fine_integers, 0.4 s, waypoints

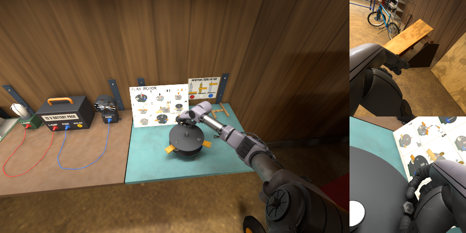R 487 -653 120, -1 -1 -100, 100 -5 -1, 15, tips 16 25 108, 23 68 109, 5 43 74, -11 40 66, -27 37 59. L 538 459 521, 71 41 -57, 50 -87 0, 96, tips 15 12 123, 26 -105 124, 5 -106 125, -16 -106 122, -40 -102 103. Base. Head -58 45. Camera 203 -69 853, 37 -60 -71, -85 -53 0
48696,-65268,11964,-22697,-21695,240,1540,1551,2513,10844,2280,6784,10926,500,4322,7399,-1129,4000,6618,-2698,3730,5936,53806,45915,52147,-25033,-6709,-13059,9600,1502,1200,12308,2592,-10545,12443,500,-10621,12530,-1612,-10635,12168,-3973,-10203,10318,0,0,0,-10157,7842

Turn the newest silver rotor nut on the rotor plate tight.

48690,-65204,11929,-21294,-23130,-6,1689,1608,2454,10893,2275,6859,10915,500,4401,7352,-1131,4000,6627,-2719,3719,5936,53781,45963,52211,-25031,-6704,-13059,9600,1500,1195,12310,2592,-10540,12445,500,-10616,12531,-1612,-10634,12168,-3972,-10201,10319,-2,-1,-5,-10151,7843
